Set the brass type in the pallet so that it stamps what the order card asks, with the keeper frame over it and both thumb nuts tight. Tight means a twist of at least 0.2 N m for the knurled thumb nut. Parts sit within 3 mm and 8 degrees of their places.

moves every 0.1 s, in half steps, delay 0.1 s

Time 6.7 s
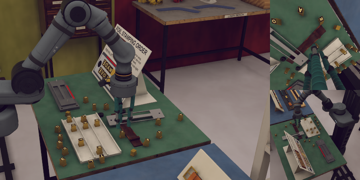C527 R493698563500600500537500407035e455583550

R498532499
R498538499500502500500
R498538500500502498493
R500526500
R500514500500500500484
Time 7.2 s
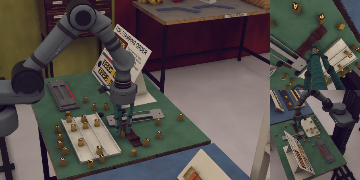C527 R493706563500600500534500406035e459586552

hold
hold
hold
R500498502502500500495
R496490507
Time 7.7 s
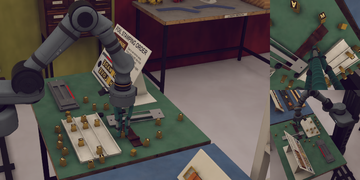C527 R493708563500600500534500406021e460587552

R484476517
R461452543498498500505
R441436569
R424448585498498500500
R416470593
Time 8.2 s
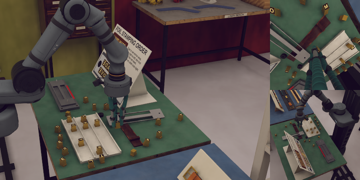C527 R487701569500600500535500406020e451580556

R413488596500496502500
R413498598
R413500598500498500500
R413500596500498500500
R411500597500496502500
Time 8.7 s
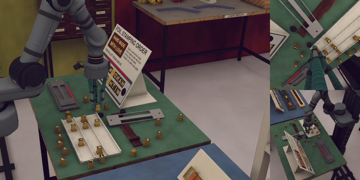C527 R464695594500600500536500407020e435576572

R413500596
R415500596500498500500
R414500594502496500500
R419500588
R431498577
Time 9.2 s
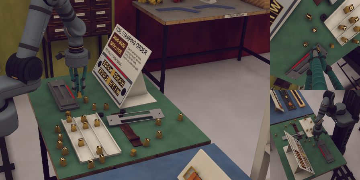C527 R438695623500600499539499408020e421577590

R455500551
R476500527
hold
R498498500500498500500
R500500500
